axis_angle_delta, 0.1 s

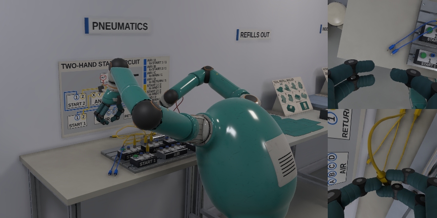R 560 -15 976, 73 -1 -69, -67 -20 -71, 0, tips 0 -9 130, 12 13 132, -12 -2 127. L 347 421 1101, 28 0 -96, 0 -100 0, 21, tips 0 20 130, 12 -19 131, -12 -18 130. Base. Camera -710 1297 1489, 64 -73 -24, -75 -66 2

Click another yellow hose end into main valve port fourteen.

right position: -3.3 -1.3 0.4; rotation: -0.94 -0.13 0.31 16.6; thumb: 0.0 1.7 -1.3; index: 0.0 -2.3 -1.5; middle: 0.0 -0.9 -0.7
left position: 0.0 0.0 0.0; gripper: 2.1; thumb: 0.0 0.0 0.0; index: 0.0 0.0 0.0; middle: 0.0 0.1 0.0
